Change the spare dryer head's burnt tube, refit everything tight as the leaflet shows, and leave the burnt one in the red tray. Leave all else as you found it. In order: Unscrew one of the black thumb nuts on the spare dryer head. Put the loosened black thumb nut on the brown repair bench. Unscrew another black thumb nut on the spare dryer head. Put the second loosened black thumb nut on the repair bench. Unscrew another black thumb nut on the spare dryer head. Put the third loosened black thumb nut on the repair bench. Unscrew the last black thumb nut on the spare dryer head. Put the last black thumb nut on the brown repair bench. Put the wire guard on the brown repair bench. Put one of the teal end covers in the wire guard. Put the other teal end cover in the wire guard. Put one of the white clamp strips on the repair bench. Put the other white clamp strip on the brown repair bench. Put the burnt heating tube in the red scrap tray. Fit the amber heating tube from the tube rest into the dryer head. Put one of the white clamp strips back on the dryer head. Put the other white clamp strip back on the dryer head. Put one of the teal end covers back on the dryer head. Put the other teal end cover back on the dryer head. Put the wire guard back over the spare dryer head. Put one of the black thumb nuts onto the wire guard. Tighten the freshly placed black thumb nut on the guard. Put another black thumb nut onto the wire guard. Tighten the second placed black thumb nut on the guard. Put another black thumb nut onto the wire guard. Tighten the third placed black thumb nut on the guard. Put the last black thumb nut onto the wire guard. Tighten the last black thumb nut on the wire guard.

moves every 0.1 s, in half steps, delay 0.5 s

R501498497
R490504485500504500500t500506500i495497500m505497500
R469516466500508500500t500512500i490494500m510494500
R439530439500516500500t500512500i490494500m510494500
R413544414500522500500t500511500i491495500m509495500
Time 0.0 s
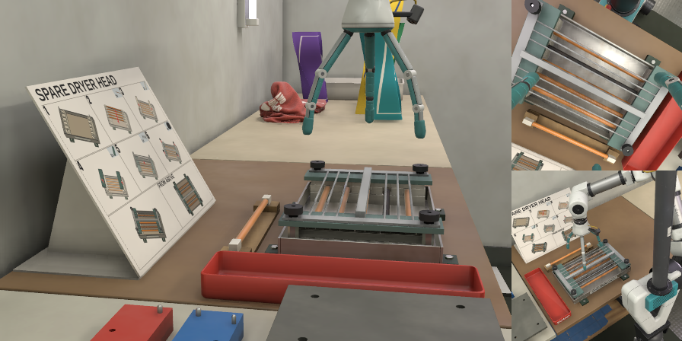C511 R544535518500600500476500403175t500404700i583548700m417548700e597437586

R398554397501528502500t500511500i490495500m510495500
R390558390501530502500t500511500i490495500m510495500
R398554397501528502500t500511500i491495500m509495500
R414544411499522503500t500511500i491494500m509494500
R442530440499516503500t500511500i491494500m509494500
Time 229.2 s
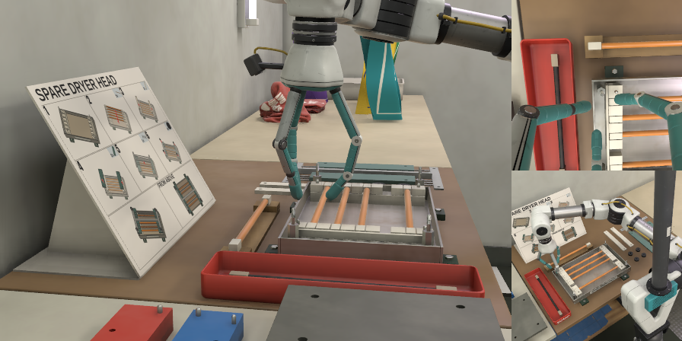C511 R516553492495600504578502563045t500485699i530517700m469518700e560491568

R464538601492564506500
R475546574496546505500
R487536540
R495518516501512502500
R499504503
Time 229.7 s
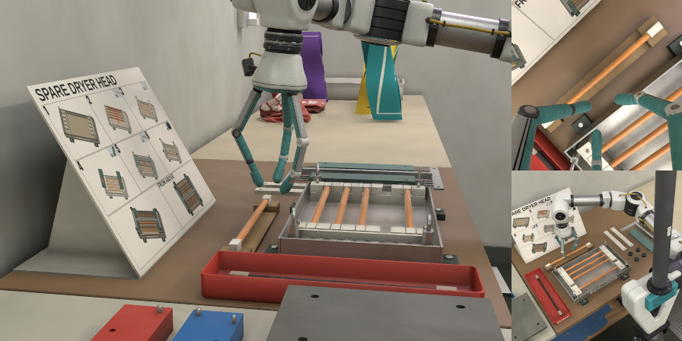C511 R504558522490599502599510501045t500485699i531517700m469518700e565494592

hold
hold
hold
hold
R503498496
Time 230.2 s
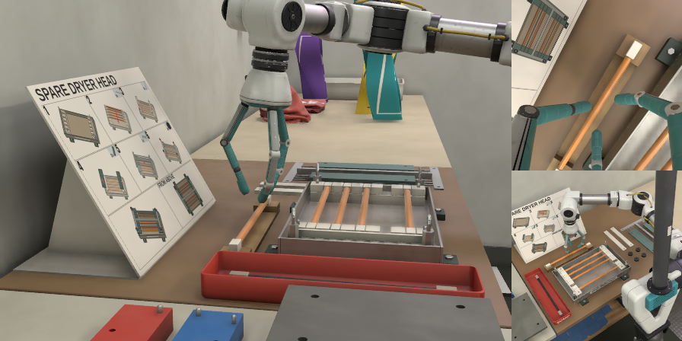C511 R501564532488599502597512480045t500485699i531518700m469518700e566497599

R502498495
hold
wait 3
R501514497
R501530497
R501540497
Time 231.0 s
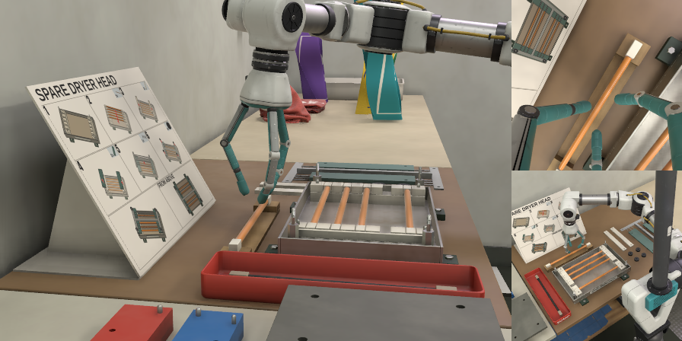C511 R501565532488599503597512480045t500485699i531518700m469518700e566497598

R501540497
R501534497
R502530499
R502520499
hold
hold
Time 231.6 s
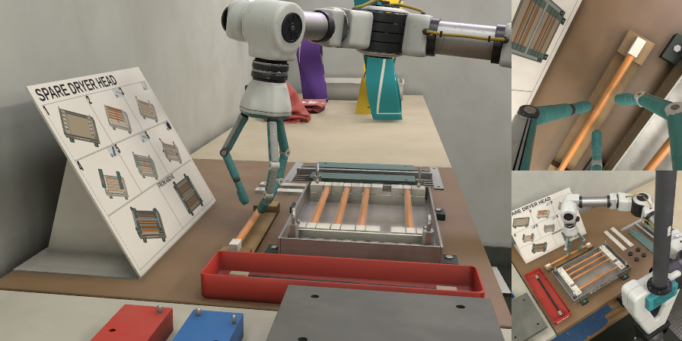C511 R501570532488599503597512480045t500485699i531518700m469518700e566500598

hold
Rt500505500i494497500m506496500
Rt500510497
Rt500510497i494497500m506496500
Rt500510497i497498500
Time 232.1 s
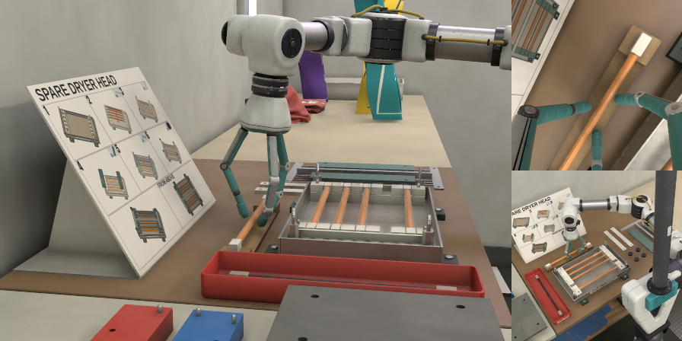C511 R500575532488599503597512480045t500485699i531518700m469518700e566502599

Rt500510496m503498500
Ri497497500m505497499
Ri496495499m506495498
Ri495492499m507493498
Ri494490498m506491498
Ri495489498m505490498
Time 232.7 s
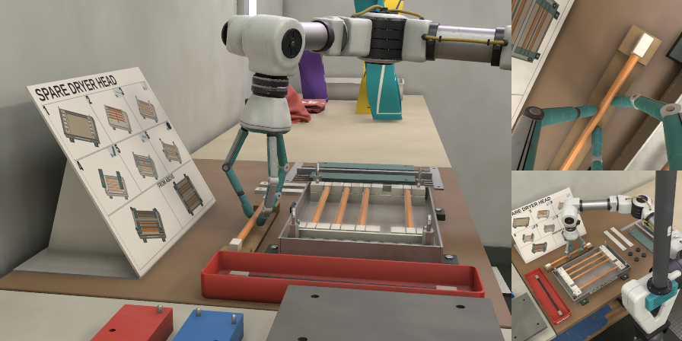C511 R500575532488599503597512480029t500495697i525516700m475515700e566502599

hold
hold
R501492497
R501486497
R501474497
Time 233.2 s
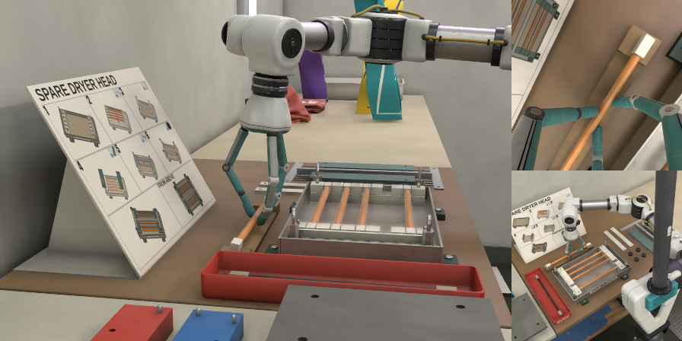C511 R501575532488599503597512480027t500495696i524514700m477514700e566502599

R503466496
R503462496
R502462499
R502472499
hold
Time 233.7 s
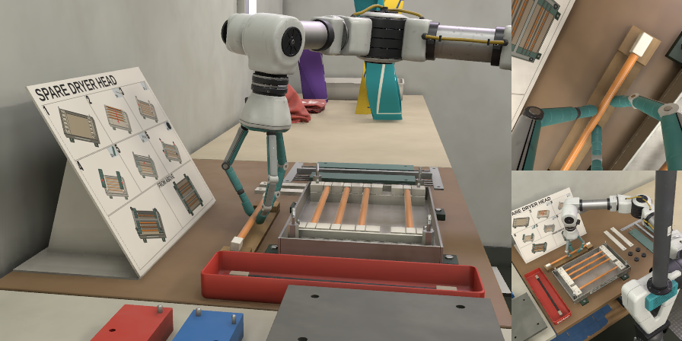C511 R500573532488599503597512480027t500494696i524513700m476513700e566502599

hold
hold
R501498497
hold
R505482497
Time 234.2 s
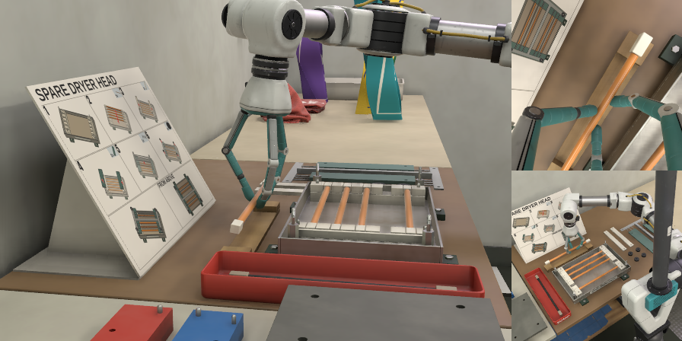C511 R501567532488599503597512480027t500494696i524513700m476513700e566499598

R512456496
R538432496499500498500
R578422494496500493500
R615434493496500488500
R644460491496502484500
R657484491498502483500
R662502491498502483500
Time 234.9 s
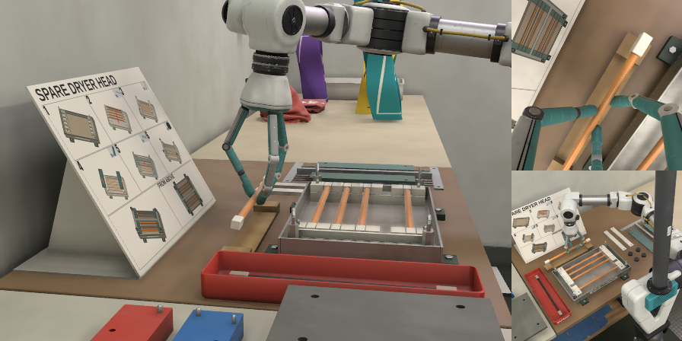C511 R501563532488599503597512480027t500494696i524513700m476513700e567496599

R656516492498500483500
R645530493498500483500
R620546493497500486500e516526532
R587560494499502489500e511534526
R554554495
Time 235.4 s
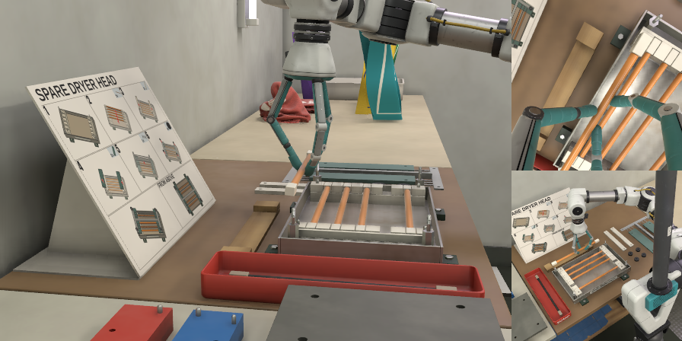C511 R527554531496600500598504479027t500494696i524513700m476513700e572493609

R527534495500500496500
hold
R504504498499500498500
hold
hold
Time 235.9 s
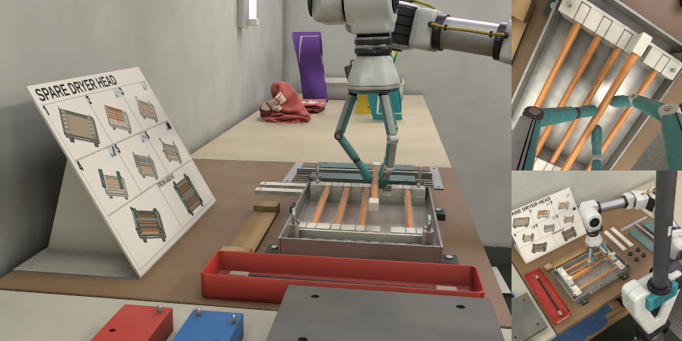C511 R553562530504600499598496479027t500494696i524513700m477513700e575498615

hold
hold
R502498495501500502500
R501500493
R501500493500500504500
